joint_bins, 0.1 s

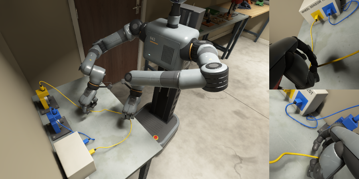R joints 38 49 -35 101 -141 74 -140, 588 -129 46, -1 -1 -100, 100 7 -1, 9, tips 17 29 108, 26 64 109, 6 44 75, -13 41 67. L joints 94 53 -96 115 -123 78 -69, 491 73 67, 1 0 -100, -93 -36 -1, 0, tips 18 -39 108, 24 -50 109, 6 -45 63, -14 -43 56. Torso joints 599. Base. Camera 881 416 769, -57 -45 -69, -65 75 5

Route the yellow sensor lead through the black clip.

127 127 127 127 127 126 128 23 128 128 128 128 128 128 128 128 128 128 128 128 128 128 128 128 128 128 128 0 128 128 128 128 128 128 128 128 128 128 128 128 128 128 128 128
